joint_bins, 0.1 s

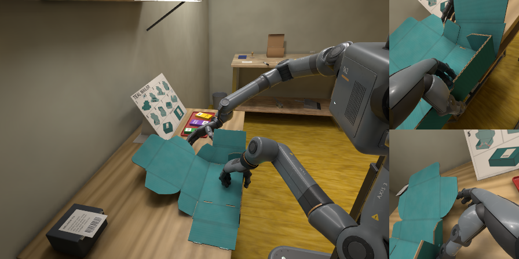R joints 40 63 -63 89 134 -17 13, 605 -158 936, -5 89 -46, 98 -4 -19, 96, tips 18 -26 116, 30 118 116, 6 119 117, -19 119 114. L joints 15 36 -58 121 9 -72 50, 426 23 901, -11 -1 -99, -93 36 10, 54, tips 18 -12 123, 27 -87 124, 6 -77 124, -15 -76 121. Torso joints 767. Base. Camera 416 685 1506, 22 -85 -49, -97 -22 -4

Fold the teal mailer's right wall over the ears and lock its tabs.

118 118 147 116 137 109 116 255 128 127 128 128 128 128 128 128 128 128 128 128 128 128 128 128 128 128 128 139 128 128 128 128 128 128 128 128 128 128 128 128 128 128 128 128
